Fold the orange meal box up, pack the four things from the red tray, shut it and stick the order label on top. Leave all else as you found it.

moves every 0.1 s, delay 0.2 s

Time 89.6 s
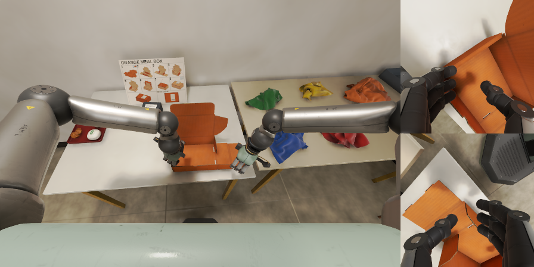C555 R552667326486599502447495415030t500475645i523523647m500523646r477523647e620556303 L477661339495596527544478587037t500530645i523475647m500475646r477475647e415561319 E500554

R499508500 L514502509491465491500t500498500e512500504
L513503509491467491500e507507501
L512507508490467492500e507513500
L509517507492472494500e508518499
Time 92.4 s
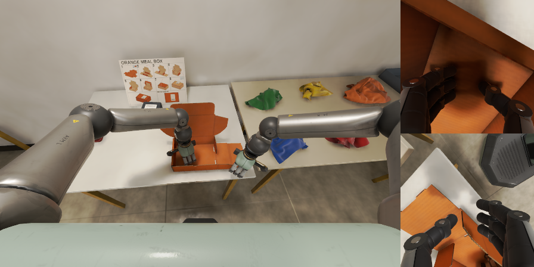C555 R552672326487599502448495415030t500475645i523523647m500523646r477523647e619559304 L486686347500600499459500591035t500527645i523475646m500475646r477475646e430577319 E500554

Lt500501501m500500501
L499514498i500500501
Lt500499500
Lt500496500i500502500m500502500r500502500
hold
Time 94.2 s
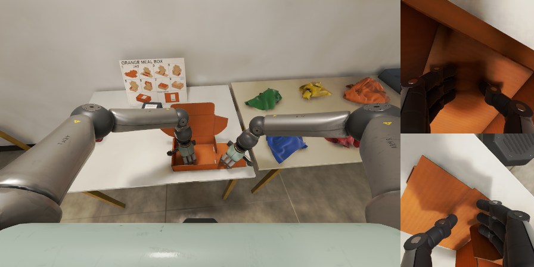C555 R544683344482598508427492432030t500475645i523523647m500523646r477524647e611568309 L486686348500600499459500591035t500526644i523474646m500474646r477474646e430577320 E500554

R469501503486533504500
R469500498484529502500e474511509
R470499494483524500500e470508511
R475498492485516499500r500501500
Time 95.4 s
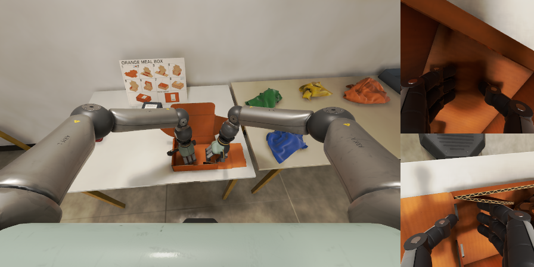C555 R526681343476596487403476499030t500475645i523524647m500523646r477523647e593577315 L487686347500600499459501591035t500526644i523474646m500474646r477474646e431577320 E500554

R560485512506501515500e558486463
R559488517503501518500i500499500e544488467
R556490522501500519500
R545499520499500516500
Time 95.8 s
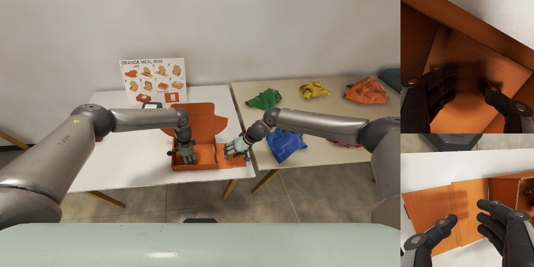C555 R551675347460592498409460497030t500475645i523524647m500523646r477523647e618571302 L486686348500600499459500591035t500526644i523474646m500474646r477474646e430577320 E500554

R530510513499500510500
R516518508500500505500
R506522503500500502500
R501516500
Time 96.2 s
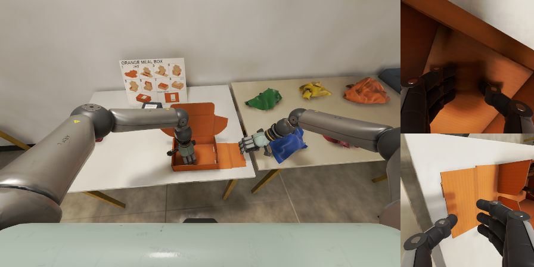C555 R568676354442582498419442497030t500475645i523523647m500523646r477523647e625571295 L486686347500600499459500591035t500526644i523474646m500474646r477474646e430577320 E500554

R500508500
hold
hold
R499500500
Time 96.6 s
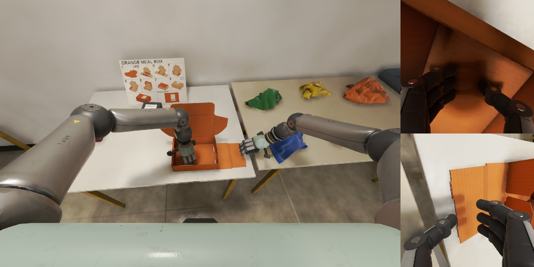C555 R569682354441581498419441497030t500475645i523523647m500523646r477523647e623575296 L486686347500600499459500591035t500526644i523474646m500474646r477474646e430577320 E500554

hold
hold
R499501502
hold
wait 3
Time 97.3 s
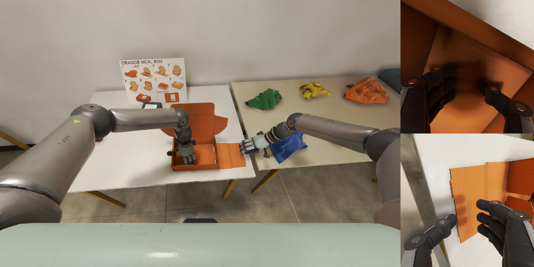C555 R569682354441581498419441497030t500475645i523523647m500523646r477523647e622575296 L486686347500600499459500591035t500526644i523474646m500474646r477474646e430577320 E500554

R500502501
R501503501
R500504501
R499504501
R500500500
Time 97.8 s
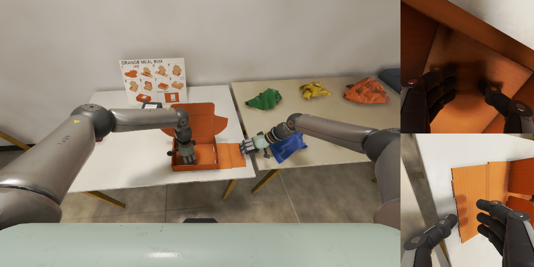C555 R569683354441581498419441497030t500475645i523523647m500523646r477523647e622576297 L486686347500600499459500591035t500526644i523474646m500474646r477474646e430577320 E500554

R500499500
hold
hold
hold
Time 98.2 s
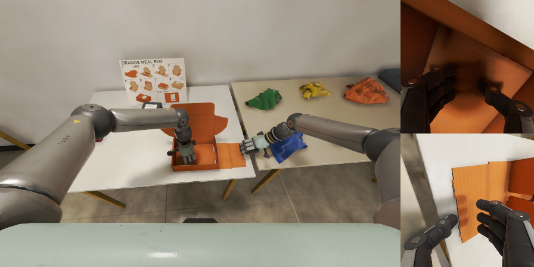C555 R570683354442581498419442497029t500476645i523523647m500523646r477523647e622576297 L486686347500600499459500591035t500526644i523474646m500474646r477474646e430577320 E500554

hold
R498500500
R497500500
R495500500
R494500500
R493500500
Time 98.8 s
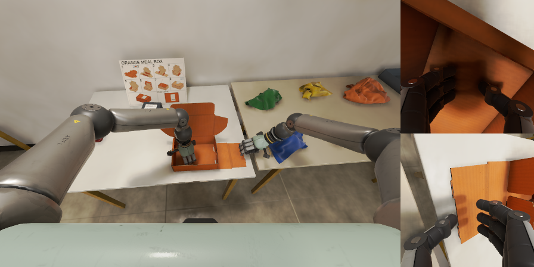C555 R569682354441581498419441497030t500475645i523523647m500523646r477523647e622576297 L486686347500600499459500591035t500526644i523474646m500474646r477474646e430577320 E500554

R493500500
R494500500
R494500500
R494500500
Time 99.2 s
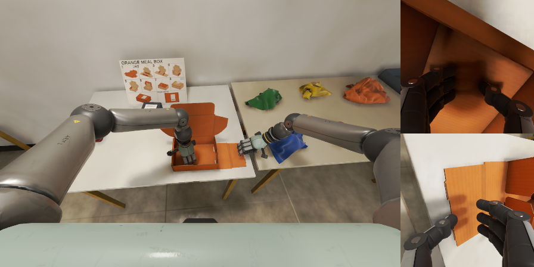C555 R566682354441581498419441497030t500475645i523523647m500523646r477523647e621576297 L486686347500600499459500591035t500526644i523474646m500474646r477474646e430577320 E500554

R494500500
R494500500
R494500500
R494500500
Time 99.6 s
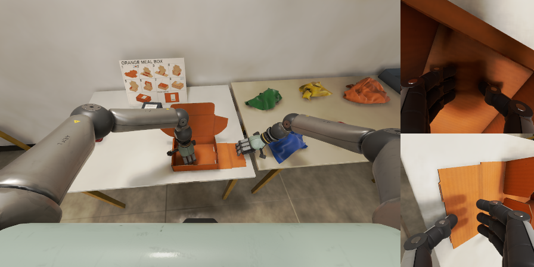C555 R564682354442581498419441497030t500475645i523523647m500523646r477523647e621577297 L486686347500600499459500591035t500526644i523474646m500474646r477474646e430577320 E500554

R494500500
R494500500
R495500500
R495500500
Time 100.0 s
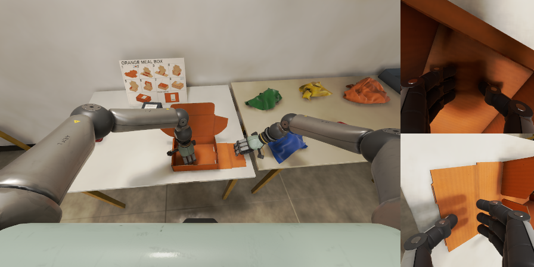C555 R561682354441581498419441497030t500475645i523523647m500523646r477523647e620577297 L486686347500600499459500591035t500526644i523474646m500474646r477474646e430577320 E500554

R494500500
R493500500
R494500500
R495498501
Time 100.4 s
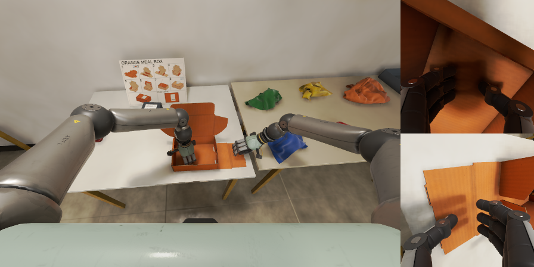C555 R559682354442581498419441497030t500475645i523523647m500523646r477523647e620577297 L486686347500600499459500591035t500526644i523474646m500474646r477474646e430577320 E500554

R497496501
R498495501
R499495500
R499494500
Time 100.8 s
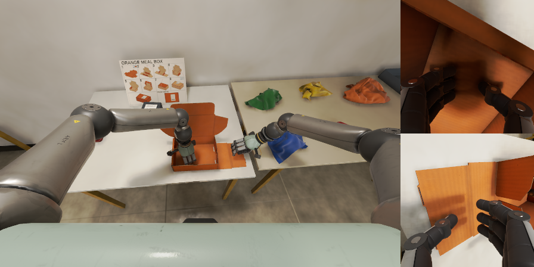C555 R558681354441581498419441497030t500475645i523523647m500523646r477523647e620577298 L486686347500600499459500591035t500526644i523474646m500474646r477474646e430577320 E500554

R499494500
R499495500
R498495501
R498494501
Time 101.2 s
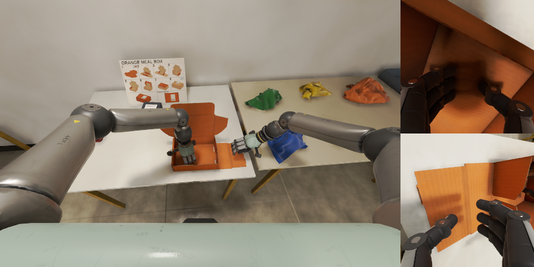C555 R558679354442581498419442497030t500475645i523523647m500523646r477523647e621576297 L486686347500600499459500591035t500526644i523474646m500474646r477474646e430577320 E500554

R498494500
R497495500
R497495501
R498495501
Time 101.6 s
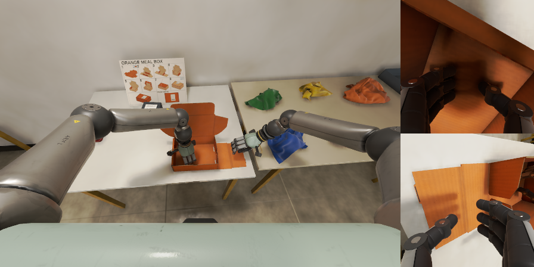C555 R557676354441581498419441497030t500475645i523523647m500523646r477523647e622575297 L486686347500600499459500591035t500526644i523474646m500474646r477474646e430577320 E500554

R498495500
R497495500
R497495500
R497495500
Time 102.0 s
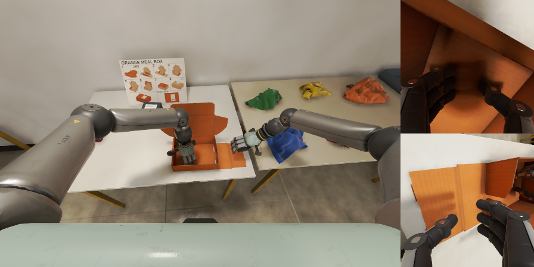C555 R556674354441581498419441497030t500475645i523523647m500523646r477523647e623574297 L486686347500600499459500591035t500526644i523474646m500474646r477474646e430577320 E500554

R496495500
R496495501
R496496501
R496496500
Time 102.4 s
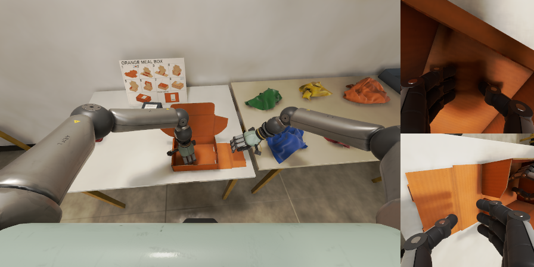C555 R555672354441581498419441497030t500475645i523523647m500523646r477523647e623573297 L486686347500600499459500591035t500526644i523474646m500474646r477474646e430577320 E500554

R495496500
R496495500
R495495500
R496496501
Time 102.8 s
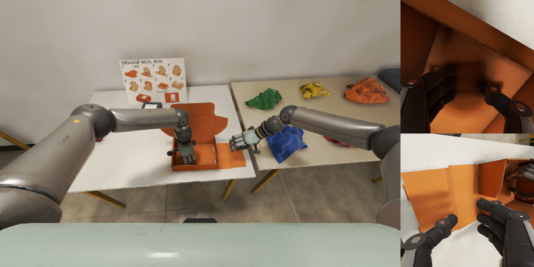C555 R553670353441581498419441497030t500475645i523523647m500523646r477523647e623572297 L486686347500600499459500591035t500526644i523474646m500474646r477474646e430577320 E500554

R495497501
R495497500
R495496500
R496497500
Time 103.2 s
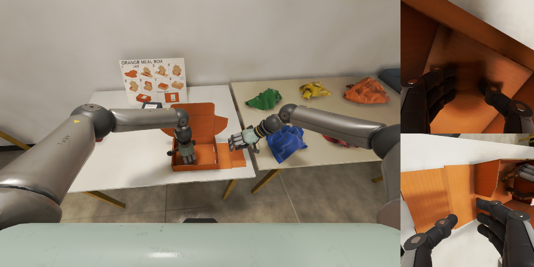C555 R551668354441581498419441497030t500475645i523523647m500523646r477523647e623572297 L486686347500600499459500591035t500526644i523474646m500474646r477474646e430577320 E500554

hold
hold
R502501501499499501500i500501500m500501500
R511501501499499502500t500496500i500504500m500504500r500504500
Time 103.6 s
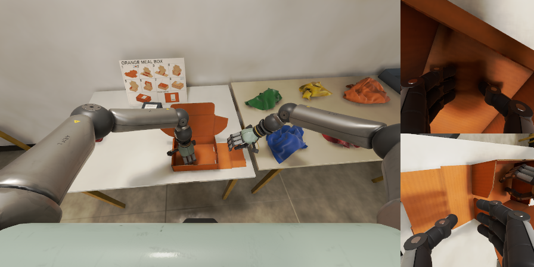C555 R550667353441581498419441497030t500475645i523523647m500523646r477523647e623572297 L486686347500600499459500591035t500526644i523474646m500474646r477474646e430577320 E500554

R522502502500500503500t500495500i500505500m500505500r500505500
R536503502500500505500e509496492
R544505502499500507500
R538512503499500507500
